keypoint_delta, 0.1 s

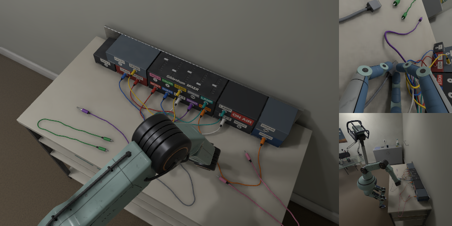R -37 1026 480, -69 57 45, 25 -41 88, 12, tips 0 -15 147, 9 5 144, -13 10 147. Base. Camera 1046, 1 86 52, 100 -2 0

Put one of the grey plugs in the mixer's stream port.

R502488498504494510498504490t500502499i500500500m504495498 B500500500
